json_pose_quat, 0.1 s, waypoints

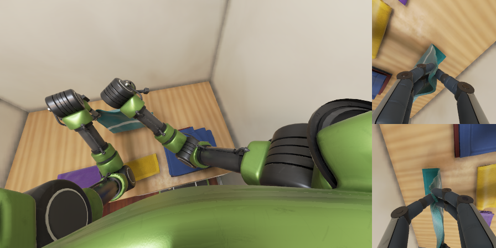R 515 146 1095, 16 1 -99, -99 0 -16, 0, tips 0 -6 142, 12 4 144, -12 7 145. L 510 352 1079, 15 0 -99, 81 57 13, 0, tips 0 7 146, 12 -7 148, -12 -6 148. Base. Head -12 64. Camera 94 -11 1652, 43 -9 -90, -21 -98 0
{"right": {"position": [0.515, 0.146, 1.095], "rotation": [0.058, -0.706, 0.704, -0.053], "gripper": 0.000, "thumb": [0.000, -0.006, 0.142], "index": [0.012, 0.004, 0.144], "middle": [-0.012, 0.007, 0.145]}, "left": {"position": [0.510, 0.352, 1.079], "rotation": [0.067, 0.464, 0.882, 0.037], "gripper": 0.000, "thumb": [0.000, 0.007, 0.146], "index": [0.012, -0.007, 0.148], "middle": [-0.012, -0.006, 0.148]}, "base": [0.000, 0.000, 0.000], "head": [-0.211, 1.116]}

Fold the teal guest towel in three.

{"right": {"position": [0.491, 0.145, 1.070], "rotation": [0.066, -0.706, 0.702, -0.059], "thumb": [0.000, 0.014, 0.130], "index": [0.012, -0.012, 0.135], "middle": [-0.012, -0.011, 0.136]}, "left": {"position": [0.485, 0.350, 1.054], "rotation": [0.070, 0.464, 0.882, 0.038], "thumb": [0.000, -0.024, 0.125], "index": [0.012, 0.020, 0.132], "middle": [-0.012, 0.020, 0.132]}, "head": [-0.202, 1.117]}
